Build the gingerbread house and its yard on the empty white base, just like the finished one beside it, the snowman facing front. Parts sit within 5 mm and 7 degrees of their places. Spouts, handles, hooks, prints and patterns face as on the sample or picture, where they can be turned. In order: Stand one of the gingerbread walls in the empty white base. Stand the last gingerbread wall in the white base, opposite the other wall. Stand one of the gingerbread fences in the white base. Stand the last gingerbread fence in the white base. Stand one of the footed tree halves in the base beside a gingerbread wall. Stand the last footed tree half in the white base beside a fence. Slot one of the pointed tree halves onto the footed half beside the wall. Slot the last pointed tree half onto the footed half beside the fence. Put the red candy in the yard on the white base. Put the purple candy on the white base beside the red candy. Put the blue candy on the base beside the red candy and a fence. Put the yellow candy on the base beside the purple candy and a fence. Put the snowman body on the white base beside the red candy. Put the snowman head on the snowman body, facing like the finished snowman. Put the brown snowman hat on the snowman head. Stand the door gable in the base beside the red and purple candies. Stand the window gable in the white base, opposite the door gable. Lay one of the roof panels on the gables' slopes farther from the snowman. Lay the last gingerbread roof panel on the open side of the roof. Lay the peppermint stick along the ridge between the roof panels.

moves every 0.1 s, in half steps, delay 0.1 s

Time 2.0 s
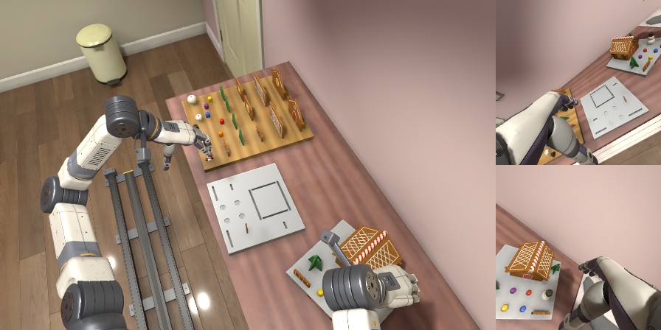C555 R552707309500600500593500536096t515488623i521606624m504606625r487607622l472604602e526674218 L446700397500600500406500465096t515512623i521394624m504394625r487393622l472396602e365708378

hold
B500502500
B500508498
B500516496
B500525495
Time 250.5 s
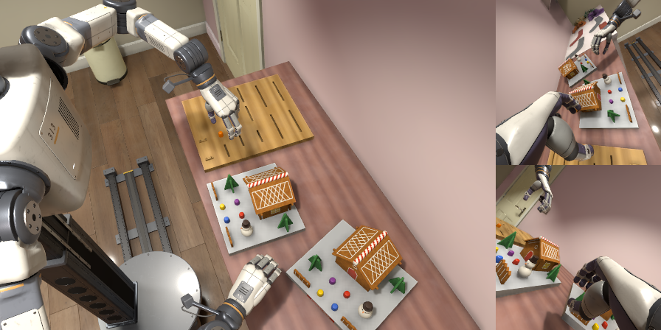C555 R491742337538574555543433560030t515524624i521569626m504569625r488570622l473572609e399693258 L466712436501600500428501570070t515496624i524411625m506410626r490460566l479461560e391662511

L485500518500498502500
hold
hold
hold
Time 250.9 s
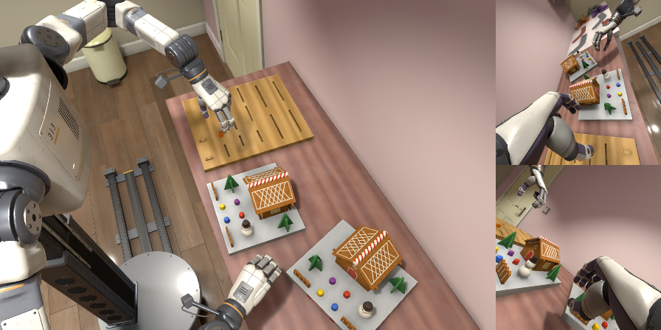C555 R491742337538574555543433560030t515524624i521569626m504569625r488570622l473572609e399693258 L462712440500600500426500567070t515496624i524411625m506410626r490460566l479461560e385659513

hold
hold
hold
hold
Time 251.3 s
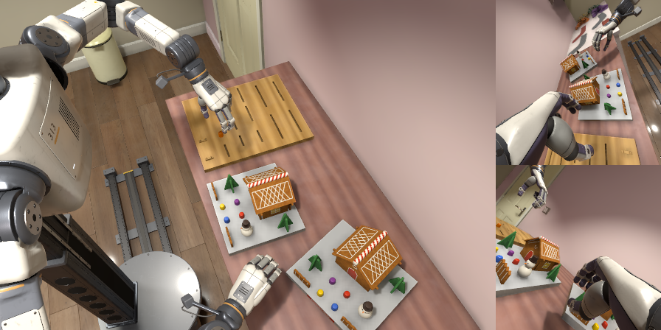C555 R491742337538574555543433560030t515524624i521569626m504569625r488570622l473572609e399693258 L462712440500600500426500567070t515496624i524411625m506410626r490460566l479461560e385659513

hold
hold
hold
hold
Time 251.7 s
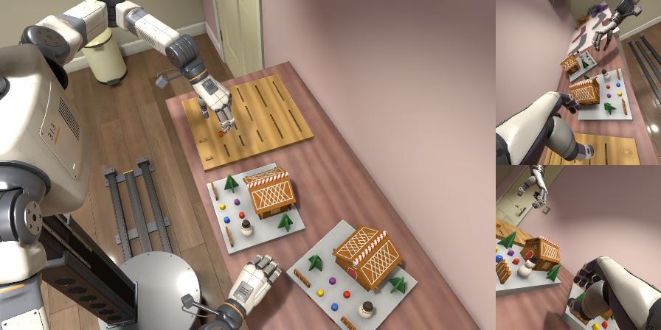C555 R491742337538574555543433560030t515524624i521569626m504569625r488570622l473572609e399693258 L462712440500600500426500567070t515496624i524411625m506410626r490460566l479461560e385659513

done
